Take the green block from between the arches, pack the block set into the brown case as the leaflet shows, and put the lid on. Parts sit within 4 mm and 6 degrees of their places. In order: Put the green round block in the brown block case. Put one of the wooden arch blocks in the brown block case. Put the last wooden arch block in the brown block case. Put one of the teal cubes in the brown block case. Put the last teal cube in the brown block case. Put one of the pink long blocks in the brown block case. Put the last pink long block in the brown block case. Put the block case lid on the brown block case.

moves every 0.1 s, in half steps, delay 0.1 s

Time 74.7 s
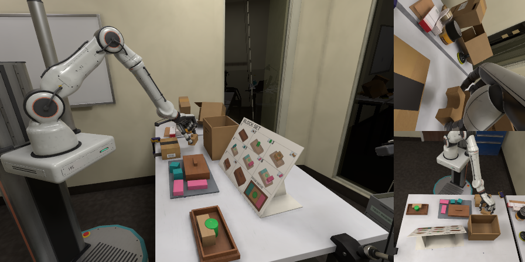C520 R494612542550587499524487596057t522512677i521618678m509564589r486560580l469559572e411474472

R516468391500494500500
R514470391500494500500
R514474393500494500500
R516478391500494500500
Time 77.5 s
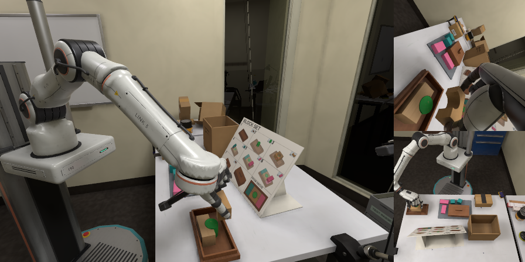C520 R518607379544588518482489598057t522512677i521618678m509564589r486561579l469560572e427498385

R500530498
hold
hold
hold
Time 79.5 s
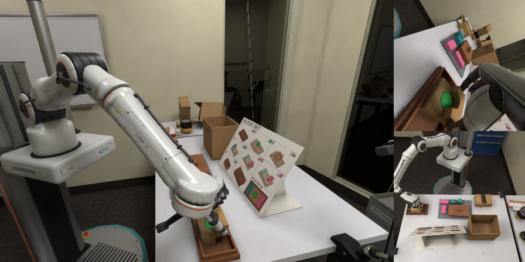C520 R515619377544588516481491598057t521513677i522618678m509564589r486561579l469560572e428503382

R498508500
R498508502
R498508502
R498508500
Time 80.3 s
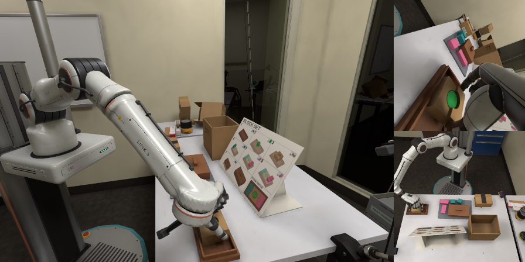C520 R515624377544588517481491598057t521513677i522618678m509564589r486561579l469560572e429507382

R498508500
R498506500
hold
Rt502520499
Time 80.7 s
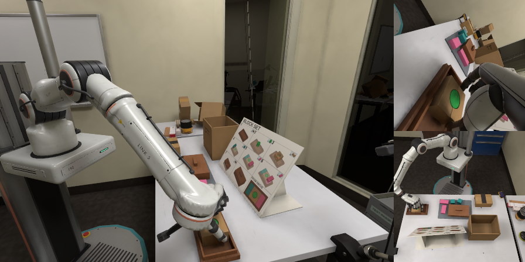C520 R515626377544588517481491598057t521513677i522618678m509564589r486561579l469560572e429508382

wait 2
Rt500510500i500490500
Rt499500500i500500501
Rt499499500i500501500
Rt500499500i501501500
Rt500498500i500502500
Rt500498500i500502500
Rt500494500i500506500m500499506r500498505l501498504
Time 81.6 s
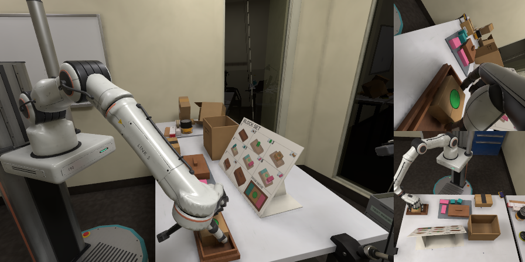C520 R514626377544588516481491598061t521510677i522622678m509564589r486561579l469560572e429508382

Rt500496500m500499508l500498504
Rm500499508r500497510l501497508
Rm500500509l500499505
R498482502m500500508r500500505l501499503
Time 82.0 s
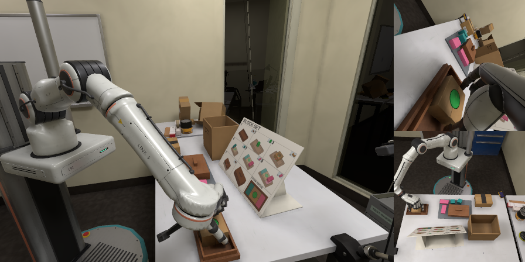C520 R515626377544589516481491598067t521506677i522627678m509563597r486558587l469557578e429508382

R498454502m500499507r500500503l501500502
R493438514502504500500t500505500i499496500r500499504l501499505
R479438539504510502500t500510500i499490500r500499504
R468450565504514502500t500511500i500489500
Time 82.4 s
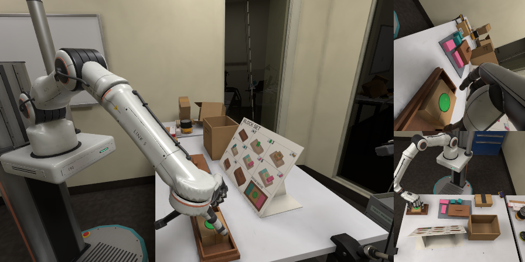C520 R513616379544588516483491598064t521508677i521625678m509561605r486557592l470556583e427501383

R459466584504516504500t500510500i500490500
R451482594506514506500t500509500i500496500
R452488598508512504500t500502500i500495500
R452490598506512504500t500502500
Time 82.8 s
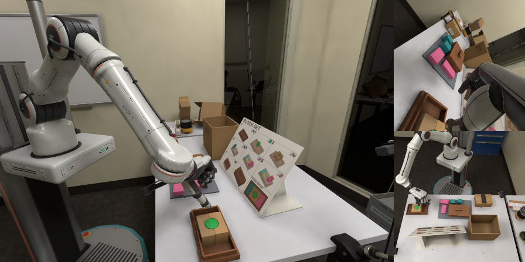C520 R506610395543589513494488599047t521519677i521614678m509561605r486557594l470555585e422483392

R450492598506512506500i500498500
R450492598506512506500t501508499i501493499m500500498r500500498l500500498
R449494596506512504500t500500499i500498500m500500501r499500500l501500500
R449494596508512504500t500501500i500500499r499500500
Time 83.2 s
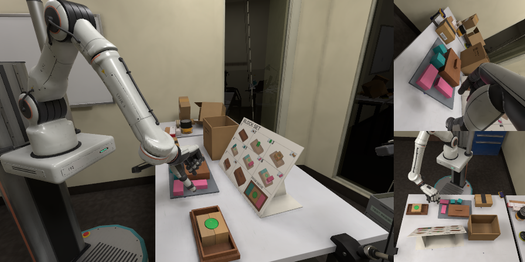C520 R495609416542590512505485599042t521522677i521610678m509561605r486557594l470555585e416471402

R447492596508512506500i500503500r500500501
R449492594508510506500
R449494596508510506500
R447496596506512506500
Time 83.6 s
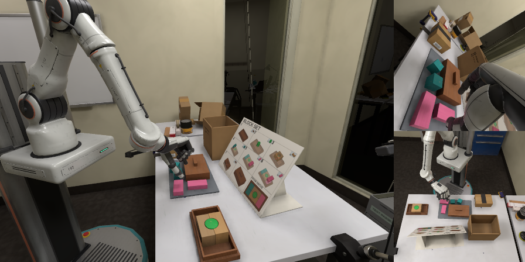C520 R482608440539591512517480597042t521523677i522610678m509561606r486557594l470555585e412463412

R447494596506512506500
R449498592508510506500
R451504588508510506500
R457514576506512506500
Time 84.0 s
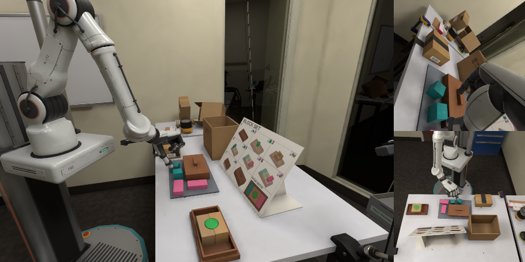C520 R472607459535593512526478594042t521523677i522610678m509561606r486557594l470555585e407458423

R468530557506510506500
R481540533506506504500
R494540512
R500530500
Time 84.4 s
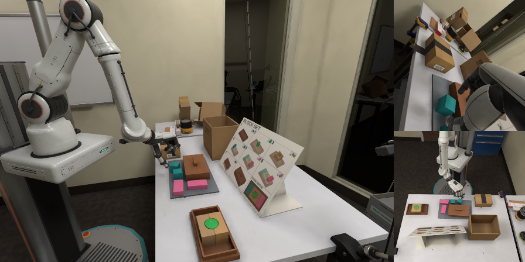C520 R465615472532594512534477591042t521523677i522610678m509561606r486557594l470555585e411460431

R500512498
hold
hold
hold
R506506508500502500500t500502500
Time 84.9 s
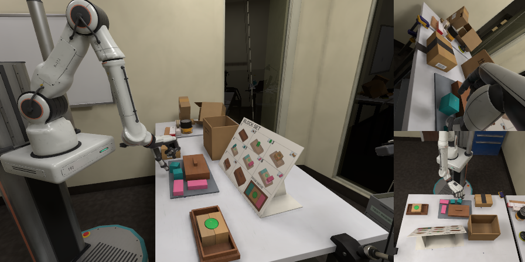C520 R465618472532594513534476591042t521523677i522610678m509561606r486557594l470555585e415464431

R515512517t500507499i500495500m500500498r500500499l500500499
R517514521500502498500t500503500i500498500m500501500r499500500l500501500
R515514519500502498500t500505500i500497500m500500499r500500499l500500499
R508518512t500498500m500500501r500500501l500500501
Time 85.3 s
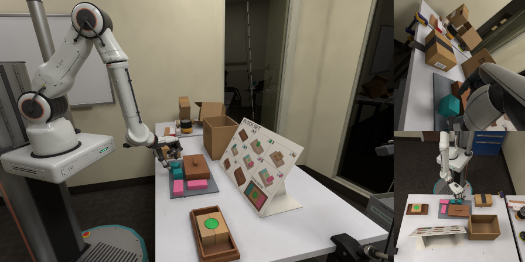C520 R468620475532594512535476591036t521527676i522607678m509562605r486557593l470556584e418466434

R502520502
R498518498
R498512498t500502500i500498500
R498508498t500504500m500500499r500500499l501500499
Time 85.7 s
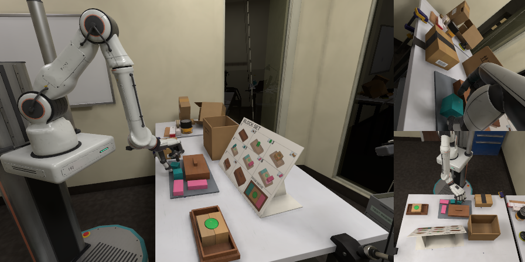C520 R469624477533594512535476590037t521526676i522607678m509562606r486557594l469555585e422470435

R498504498t500510499i500492499m500500497r500501496l501500497
Rt500501500i500499500m500501500r500500499l501500500
Rm500500501r500500501l500500501
hold
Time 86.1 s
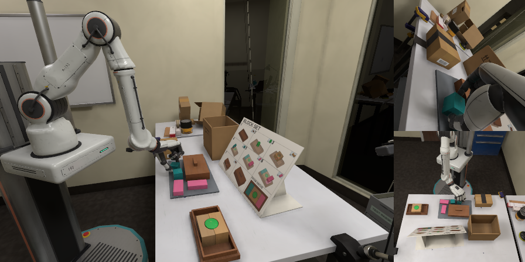C520 R469626477533594512535476590028t521533676i522601677m509562604r486557592l470556583e423471435

Rt500505500i500495500
Rt500510500i500489500
Rt500504500i500496500m500500499r500500499l501500499
Rt501509498i501492498m500500496r500500496l501501496
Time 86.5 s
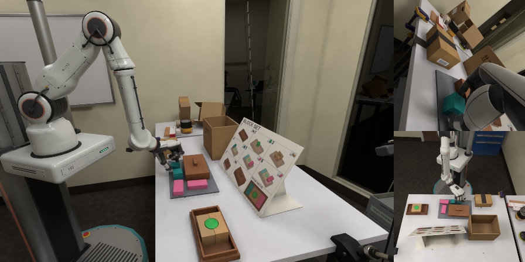C520 R469626477533594512535476590025t522534676i522600678m509561605r486557594l470555585e423471435

Rt501515496i501486496m500499495
Rt501517496i501485496m500500495r500500496l501501496
Rt501517496i502484496m500500495r500500496l501501496
Rm500500495r500500496
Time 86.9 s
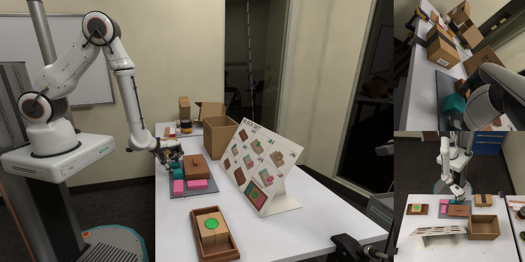C520 R469626477533594512535476590022t522536676i522598677m509561600r486557590l470556581e423471435

Rm500500496r500501496l500501497
Rm500500496r500501496l500501497
Rm500500496r500501496l500501497
R498482498
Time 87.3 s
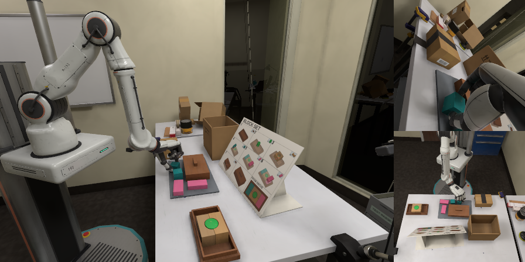C520 R469626477533594512535476590022t522536676i522597677m509561595r486558585l470558577e423471435

R498454498500504500500m500501497r499501497l500501497
R506426492500510500500
R515408479500520500500
R529418459498530498500m500502498r500502498
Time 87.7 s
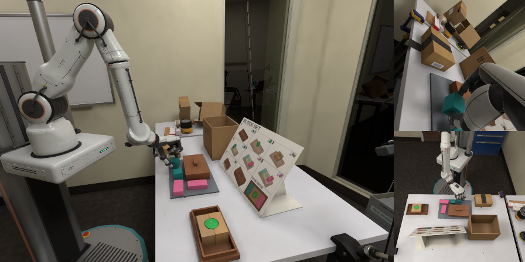C520 R470617476533594511539476589022t522536676i522597677m509562591r486559581l469559573e415464435

R542440436498534498500
R549462416500534498500
R553478406498534498500
R551488404498536498500
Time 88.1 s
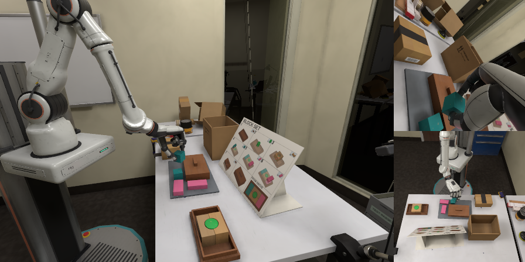C520 R477604465536593504556476579023t522536676i522597677m509564589r486560580l469559573e402454431

R547494404498534498500
R546498402498534498500
R546500402496534498500
R544500402496534500500
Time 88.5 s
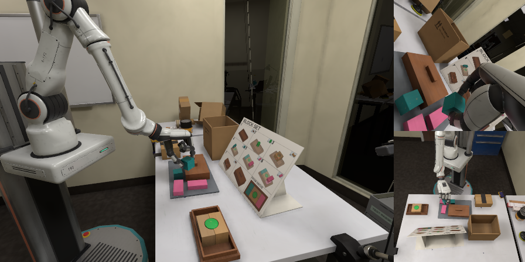C520 R488602444536593495574475562023t522536676i522597677m509564589r486560580l469559572e402455425

R544500400496534500500
R544500402496534498500
R546502402498534498500
R544506402498534500500
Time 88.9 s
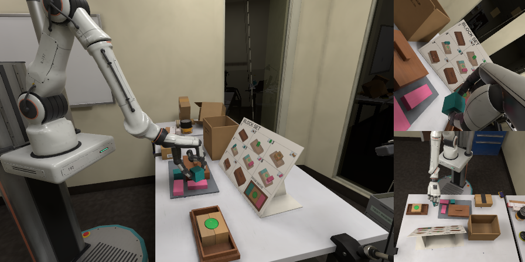C520 R500602419532593484589476539023t522536676i522597677m509564589r486560580l469559572e405457421

R543510404498534500500
R535518421498532500500
R526526441500528500500
R515532465500520500500
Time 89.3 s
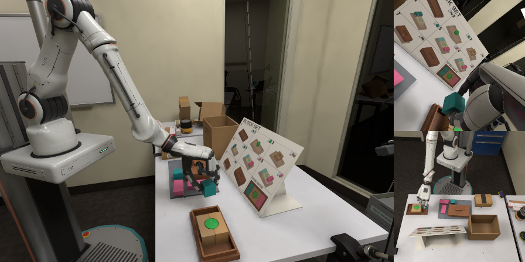C520 R508604401528594479595476518023t522536676i522597677m509564589r486560580l469559572e411462416

R505538486
R500532498
R498514500
hold
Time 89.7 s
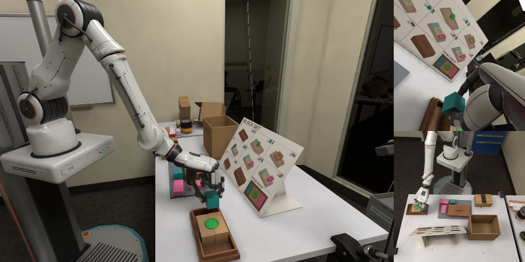C520 R511613394524594477597477507023t522536676i522597677m509564589r486560580l469559572e417467414

hold
hold
R500500500498500500500
R500504502498502500500
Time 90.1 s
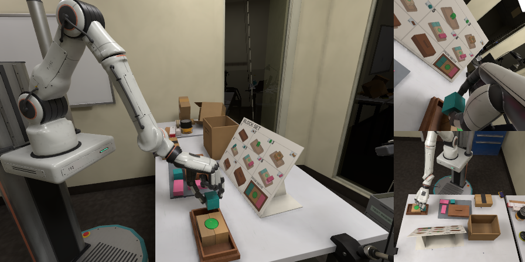C520 R511613394524594476597477507023t522536676i522597677m509564589r486560580l469559572e417467414

R500508502498502500500
R500510502496502500500
R498508502
R498508502
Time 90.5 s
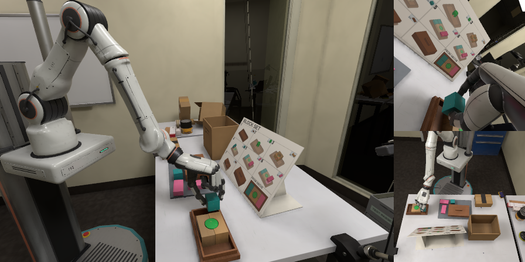C520 R511615395524593474597477506023t522536676i522597677m509564589r486560580l469559572e419469415

R498508498
R498508494
R498506494
R500506494
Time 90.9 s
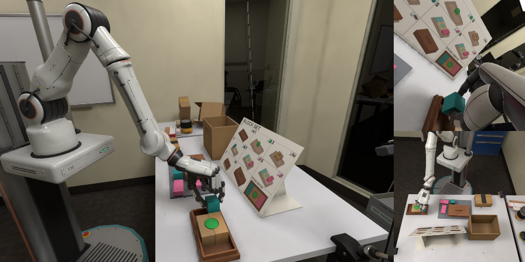C520 R511617394524593473597477506023t522536676i522597677m509564589r486560580l469559572e421470415

R500506494
R498508496
R498508498
R498510500
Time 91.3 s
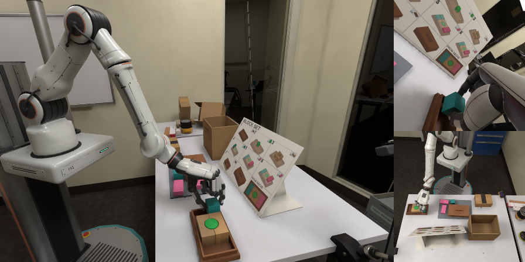C520 R512619393524593473597477506023t522536676i522597677m509564589r486560580l469559572e422472414

R500508500
R498508500
R498508500
R498510500
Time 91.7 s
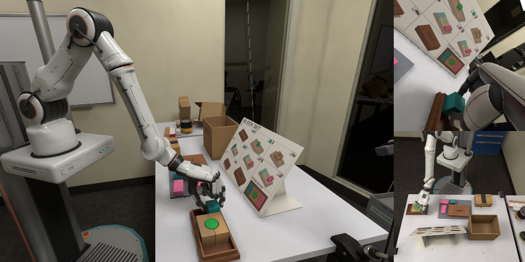C520 R512622393524593473597477506023t522536676i522597677m509564589r486560580l469559572e423474414

R498508500
R498508500
R498508500
R498510500
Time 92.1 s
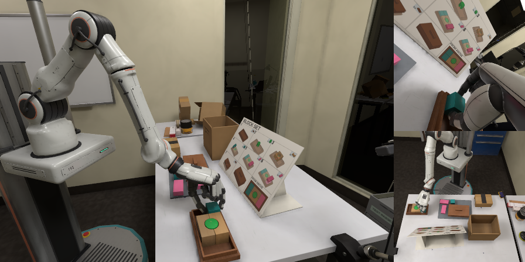C520 R512624393524593473597477506023t522536676i522597677m509564589r486560580l469559572e425475413

R498508498
R498508498
R498506500
R498502500
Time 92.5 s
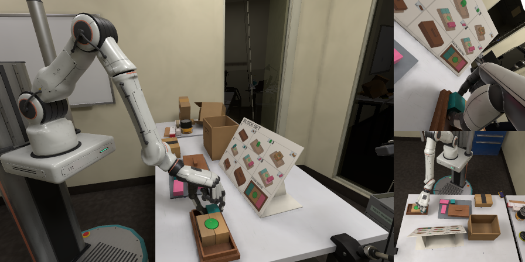C520 R512626393524593473597477506023t522536676i522598677m509564589r486560580l469559572e426477413

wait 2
Rt500508499i501492499
Rt500499500i500499500
Ri500501500
Rt500499500i500501500
Rt500498500i500502500
